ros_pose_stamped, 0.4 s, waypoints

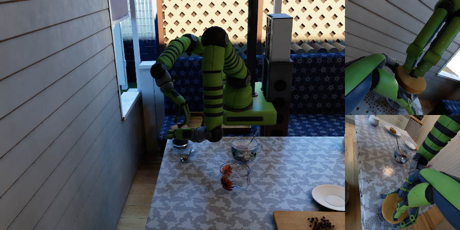R 345 451 113, 0 0 -100, -74 67 0, 38, tips 15 15 146, 23 67 144, 6 68 144. L 336 454 38, 19 -82 -53, -98 -17 -9, 81, tips 15 7 146, 23 -89 144, 6 -89 144. Camera 201 1884 724, 11 -92 -37, -99 -10 -5
right_pose: {position: {x: 0.3449, y: 0.4513, z: 0.1128}, orientation: {x: -0.406, y: 0.914, z: -0.001, w: 0.002}}
right_gripper: {position: 0.0380}
right_thumb: {thumb_x: 0.0153, thumb_y: 0.0146, thumb_z: 0.1465}
right_index: {index_x: 0.0230, index_y: 0.0674, index_z: 0.1437}
right_middle: {middle_x: 0.0060, middle_y: 0.0677, middle_z: 0.1437}
left_pose: {position: {x: 0.3364, y: 0.4537, z: 0.0379}, orientation: {x: 0.657, y: -0.578, z: 0.394, w: 0.280}}
left_gripper: {position: 0.0809}
left_thumb: {thumb_x: 0.0150, thumb_y: 0.0067, thumb_z: 0.1458}
left_index: {index_x: 0.0233, index_y: -0.0888, index_z: 0.1441}
left_middle: {middle_x: 0.0063, middle_y: -0.0894, middle_z: 0.1440}

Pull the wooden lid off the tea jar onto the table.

right_pose: {position: {x: 0.3447, y: 0.4505, z: 0.1001}, orientation: {x: -0.406, y: 0.914, z: -0.001, w: 0.002}}
right_gripper: {position: 0.0381}
right_thumb: {thumb_x: 0.0152, thumb_y: 0.0146, thumb_z: 0.1464}
right_index: {index_x: 0.0230, index_y: 0.0673, index_z: 0.1438}
right_middle: {middle_x: 0.0060, middle_y: 0.0680, middle_z: 0.1440}
left_pose: {position: {x: 0.3363, y: 0.4539, z: 0.0383}, orientation: {x: 0.657, y: -0.578, z: 0.394, w: 0.280}}
left_gripper: {position: 0.0661}
left_thumb: {thumb_x: 0.0172, thumb_y: -0.0253, thumb_z: 0.1496}
left_index: {index_x: 0.0215, index_y: -0.0626, index_z: 0.1392}
left_middle: {middle_x: 0.0062, middle_y: -0.0721, middle_z: 0.1401}
